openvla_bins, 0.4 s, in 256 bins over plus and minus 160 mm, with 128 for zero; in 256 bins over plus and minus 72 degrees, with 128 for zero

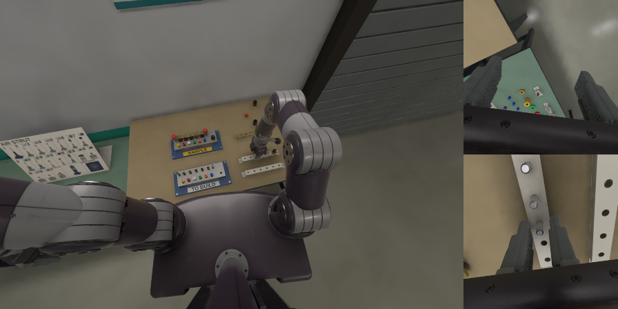R 140 -1 930, 0 47 88, 24 86 -45, 24. L -492 253 496, 1 46 89, -37 83 -43, 94. Base. Camera 866, 0 -46 -89

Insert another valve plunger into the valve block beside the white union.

128 128 128 128 128 128 1 128 128 128 128 128 128 255 128 128 128
